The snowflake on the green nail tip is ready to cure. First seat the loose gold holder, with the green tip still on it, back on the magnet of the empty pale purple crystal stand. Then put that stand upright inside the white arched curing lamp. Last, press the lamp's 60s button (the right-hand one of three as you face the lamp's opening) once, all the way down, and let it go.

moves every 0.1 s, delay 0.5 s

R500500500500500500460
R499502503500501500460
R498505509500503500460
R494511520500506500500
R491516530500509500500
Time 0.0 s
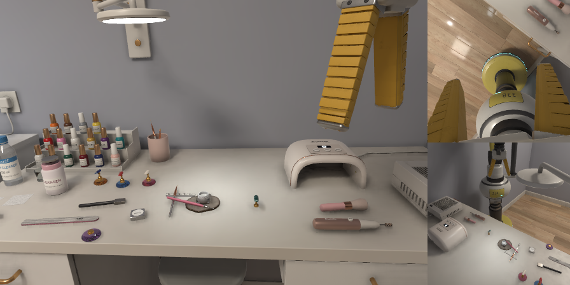C519 R543524333500600500578500563111e605419252

R489521539500512500460
R488524544500514500480
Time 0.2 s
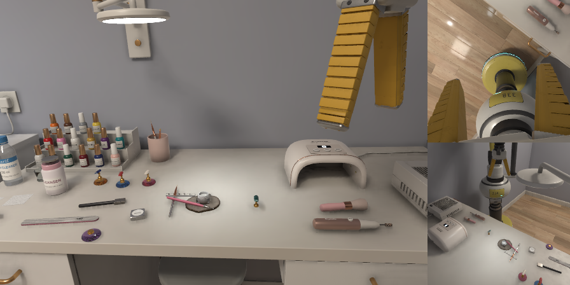C519 R543524333500600500578500563111e605419253

R487525547501515500500
R487525547501515500500
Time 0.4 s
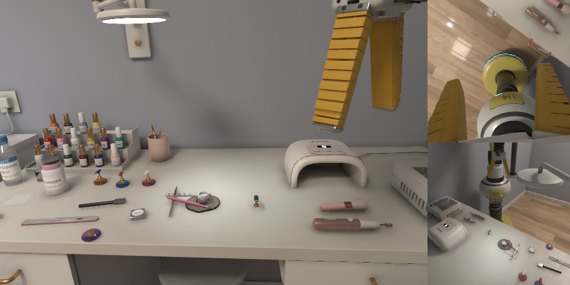C519 R542526337500600500580500560103e601418257

R487525547501515500500
R487525547501515500500
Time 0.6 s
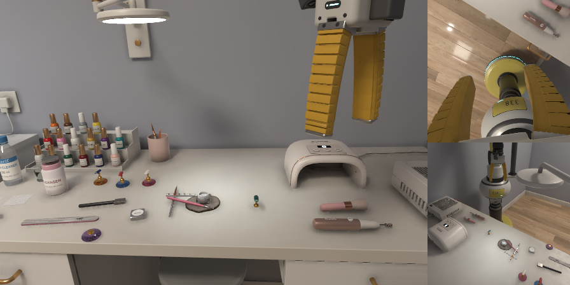C519 R540531345500600500585500553064e595417266

R487525546501514500500
R487525546501515500500
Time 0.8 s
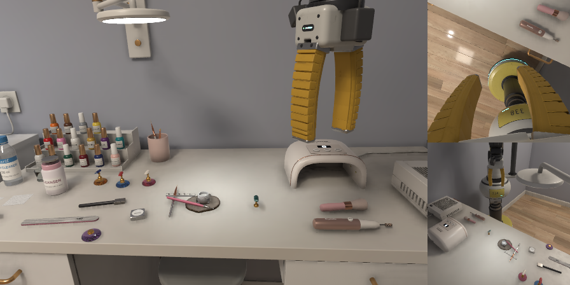C519 R537536355500600499590500543060e587418277

R486525547500515500500
R487525546501515500500
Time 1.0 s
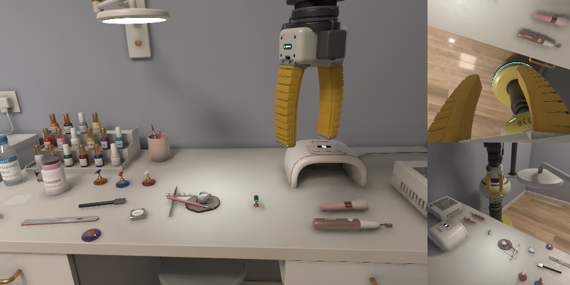C519 R534542365500600499595500532060e581420288

R488524544501514500500
R489522540501512500500
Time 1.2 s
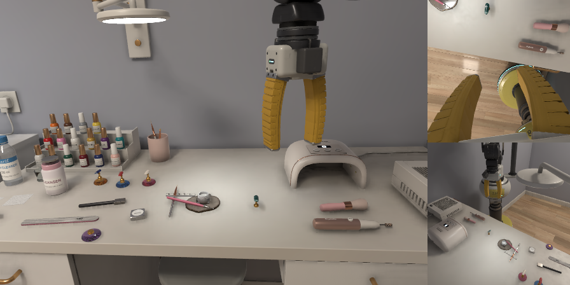C519 R532547374500600500598500522060e576424298

R491517532501510500500
R494511522501507501500
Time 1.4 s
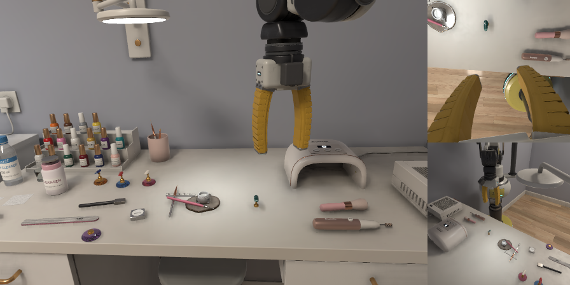C519 R528553385500600499599500511060e571429308

R497506511501504501500
R499502504
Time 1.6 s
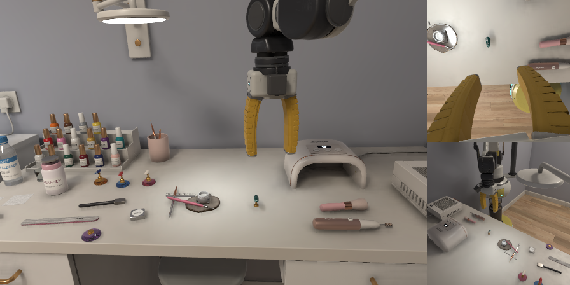C519 R526558394500600499600500500060e567435316

hold
hold
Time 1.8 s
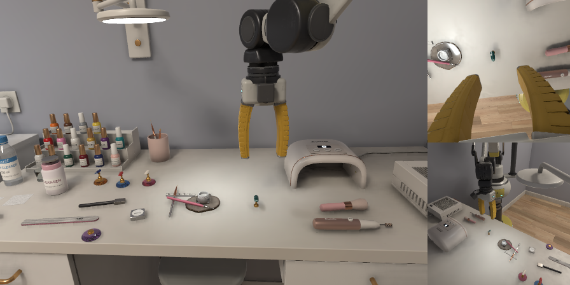C519 R524562401501600499600499493060e565440322

R500500500
R500503500
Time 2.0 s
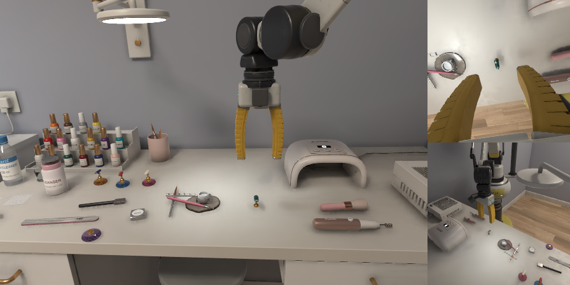C519 R523564404500600499599500489060e564442324

R500509500e500509500
R500517500e500517499
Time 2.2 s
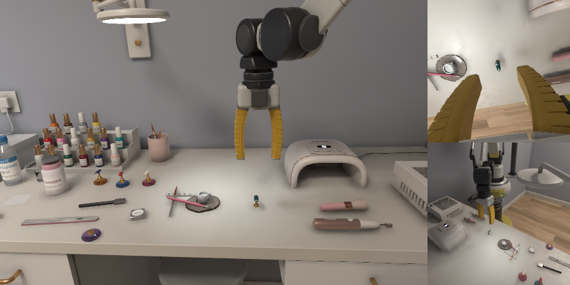C519 R523564404500600500599500489060e564442324

R500523500e499523501
R500525500e499524501
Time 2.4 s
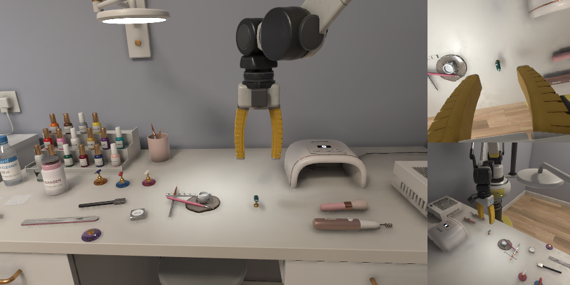C519 R523564404500600500599500489060e564442324

R500526500e499524501
R500524500e499523501
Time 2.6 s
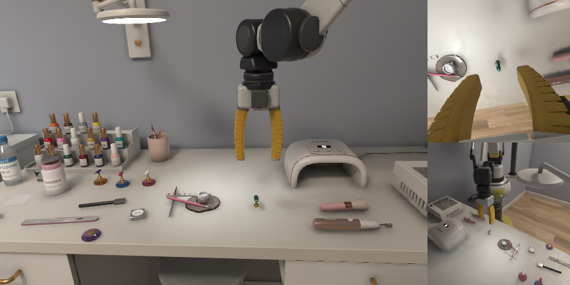C519 R523566404500600500599500489060e564443325

R500521500e500521500
R500520500e500521500
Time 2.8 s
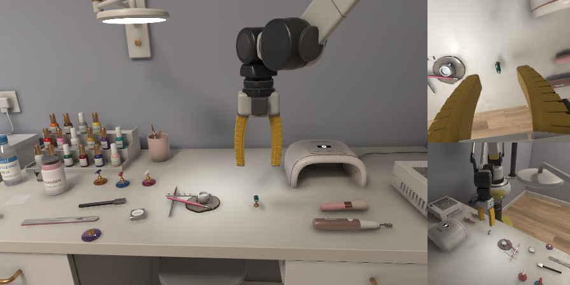C519 R523571404500600500599500489060e564448325

R500517500e501519498
R500510500e501513497
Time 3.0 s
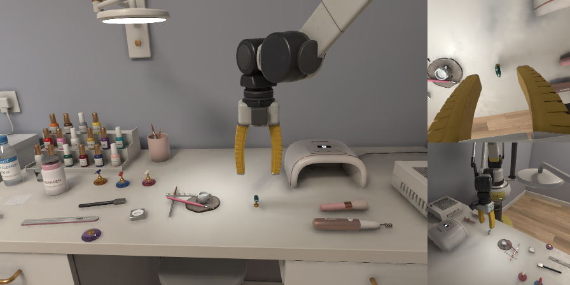C519 R523576404500600500599500489060e564454325

Re501506498
hold
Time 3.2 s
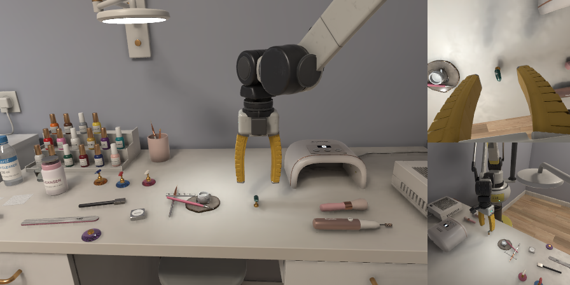C519 R523581404500600500599500489060e564458325

hold
hold
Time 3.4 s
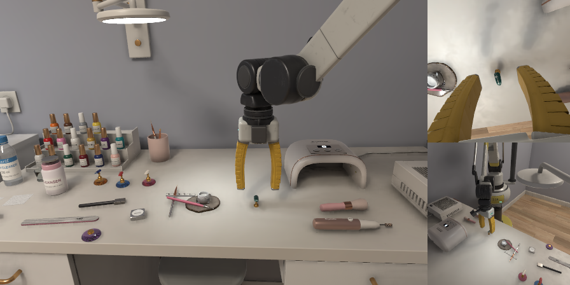C519 R523585405500600500599500489060e564462325

R500502500
R499504500500499500500
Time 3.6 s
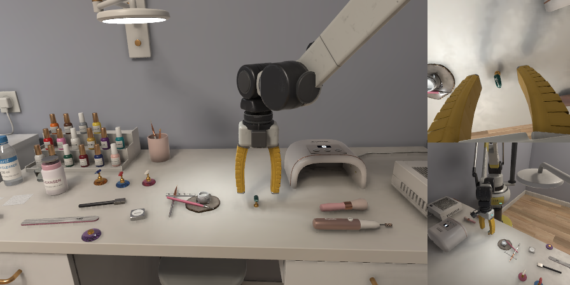C519 R523586404500600500599500489060e564464324

R498505500
R498506500500498499461
R499506500
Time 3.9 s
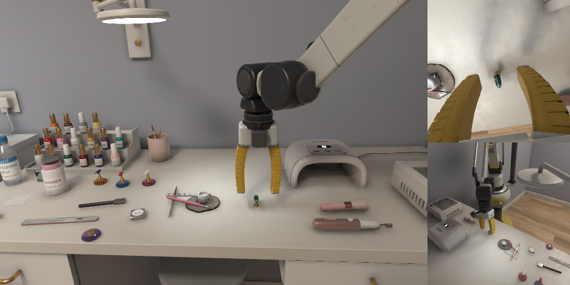C519 R523586404500600500599500489060e564464324

R499506500
R499506500
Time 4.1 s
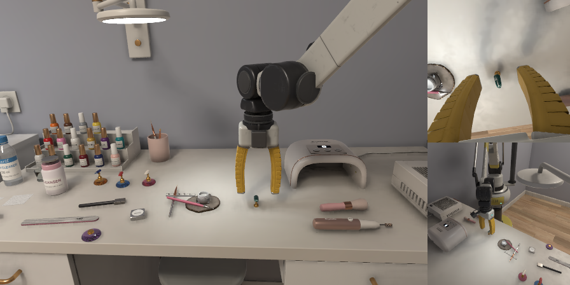C519 R523586404500600500599500490060e564464325

R499506500
R500506500
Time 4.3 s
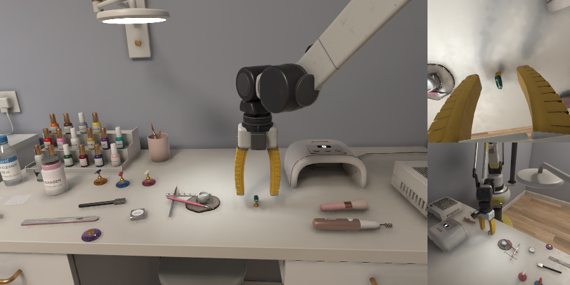C519 R522587404500600500600500491060e563465325

R500506500
R500506500
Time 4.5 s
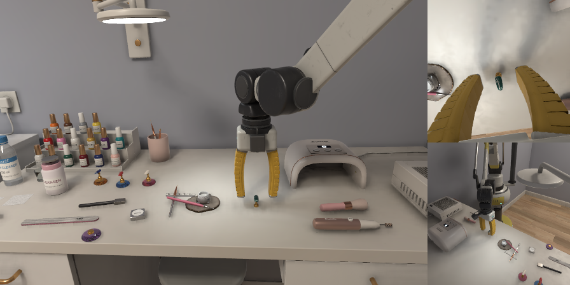C519 R522589404501600500600499491034e563466326

R500506500
R500504500
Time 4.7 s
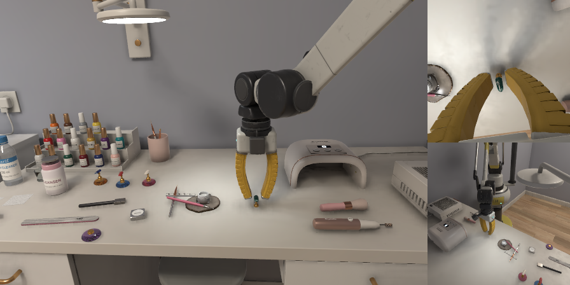C519 R522590404501600500600499491022e563466326

R500503500
R500503500
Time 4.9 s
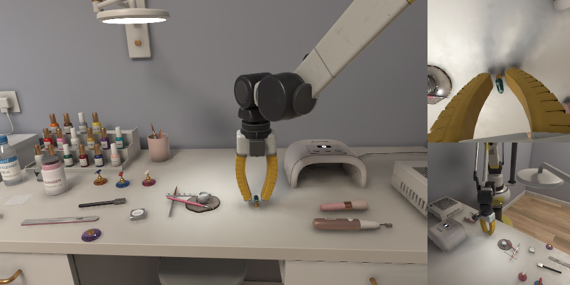C519 R522591404501600500600499491022e562467327

R500503500
R500503500
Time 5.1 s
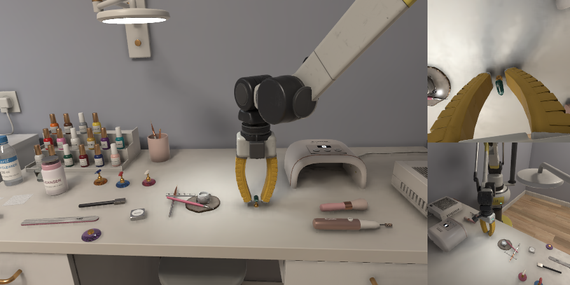C519 R522592404501600500600499491022e562467327

R500503500
R500503500
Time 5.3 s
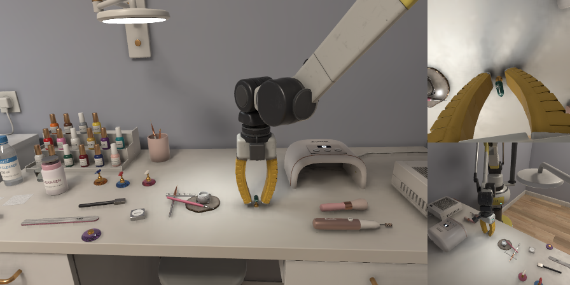C519 R522593404501600500600499491022e562468328

R500503500
R500503500
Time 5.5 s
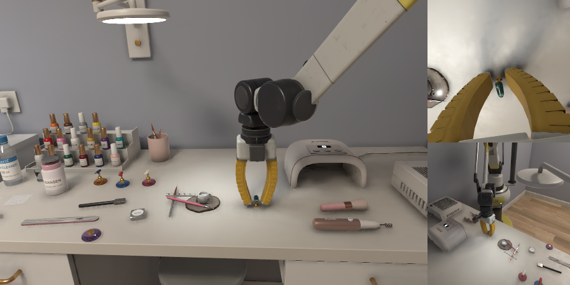C519 R522594404501600500600499491022e562468328

R500500500
hold
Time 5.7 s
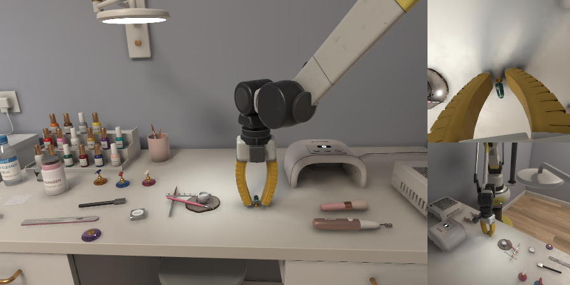C519 R522594404501600500600499491022e562468328

hold
hold
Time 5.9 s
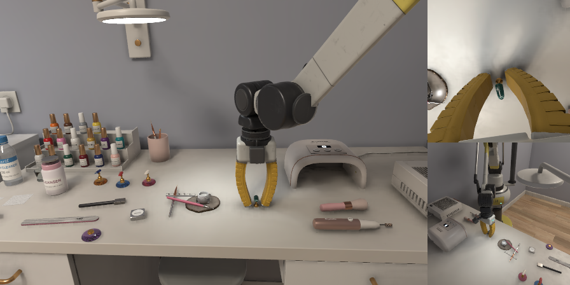C519 R522595404501600500600499491022e561469328

hold
hold
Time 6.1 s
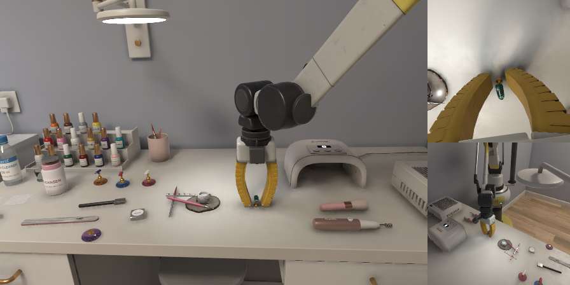C519 R522595404501600500600499491022e561469328

R501500500
R501499501500500500484
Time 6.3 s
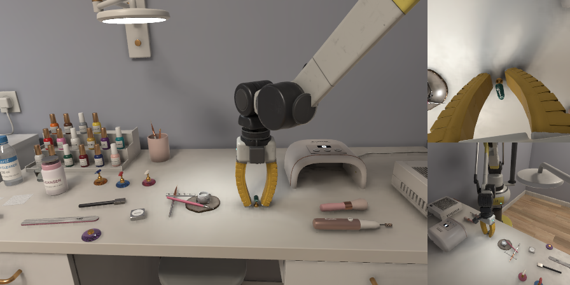C519 R522595405501600500600499491022e561469328

hold
hold
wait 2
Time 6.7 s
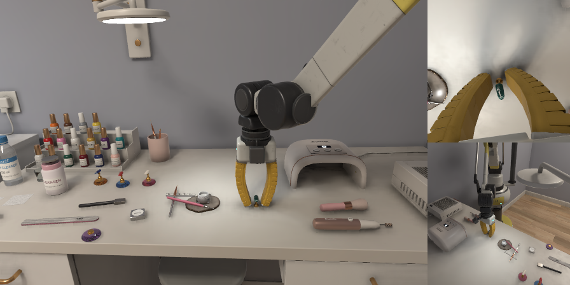C519 R522595405501600500600499491022e562469328

hold
hold
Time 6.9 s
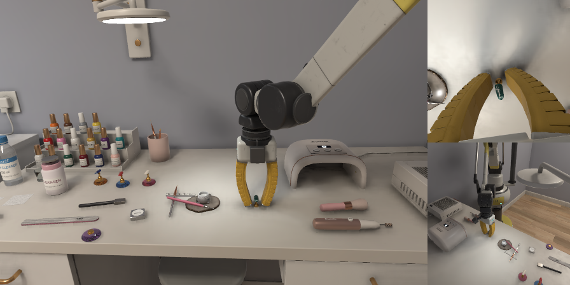C519 R522595405501600500600499491022e562469328

hold
R499494500
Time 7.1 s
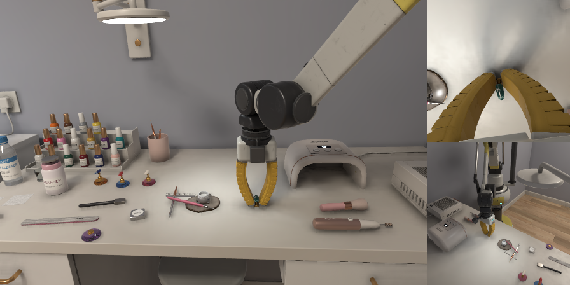C519 R522594405501600500600499491005e562468328

R497487499
R494478498
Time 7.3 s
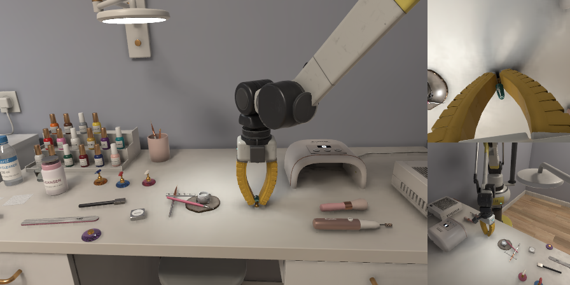C519 R522594405501600500600499491004e562468328

R490473498
R483472496
R475476493
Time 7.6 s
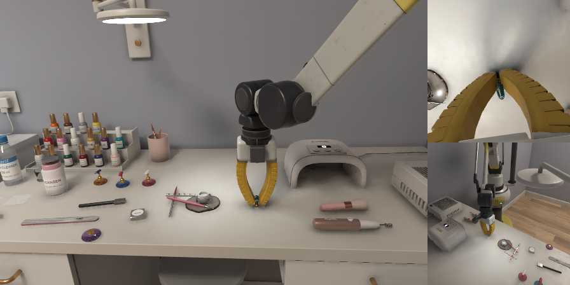C519 R522594405501600500600499491004e562468328

R464484490
R453492487
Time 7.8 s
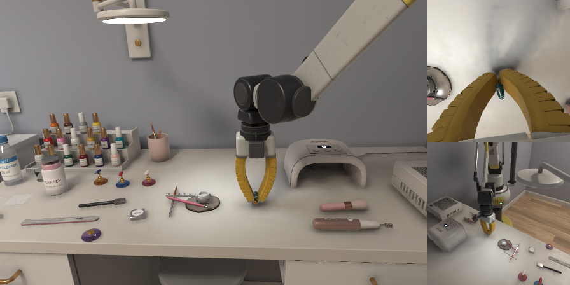C519 R521589404501600500600499491004e562466326

R448498486
R448500487
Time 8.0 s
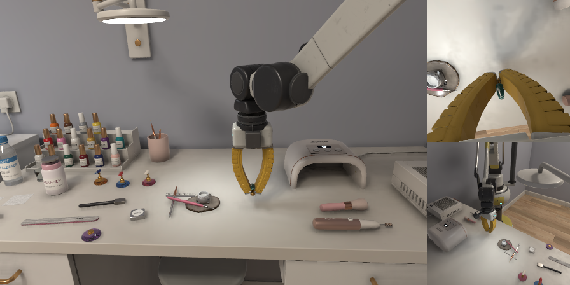C519 R518583404501600500600499491004e562464323

R448500486
R447500486
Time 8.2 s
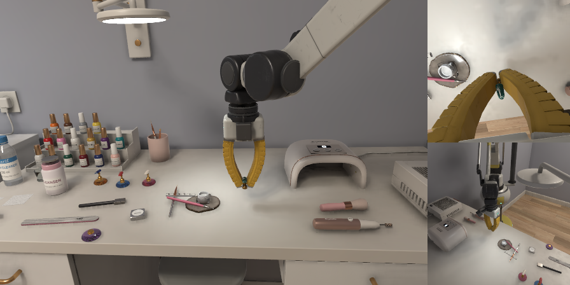C519 R511579402501600500600499491004e560463321

R448500486
R448500486
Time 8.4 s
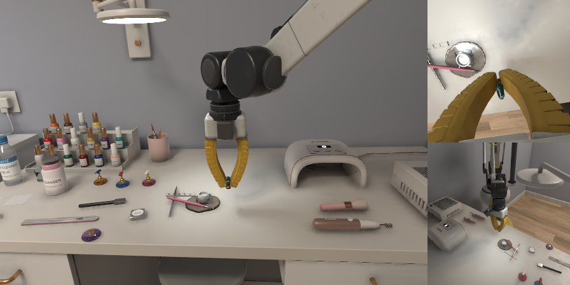C519 R500579399501600500600499491004e555465320

R448501486
R448500486
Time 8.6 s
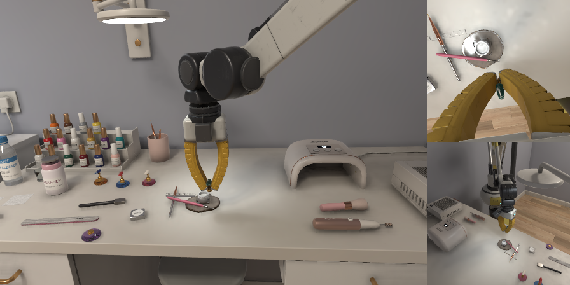C519 R488578396501600500600499491004e550468320

R447500486
R448501486
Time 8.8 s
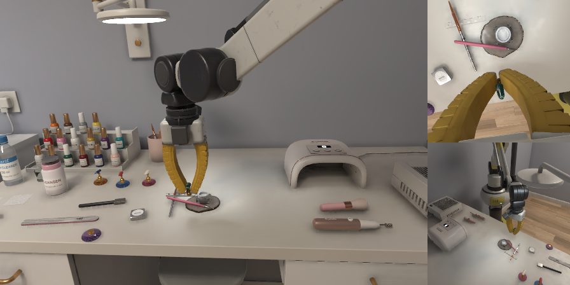C519 R477578393501600500600499491004e545471319

R451503488
R456505489
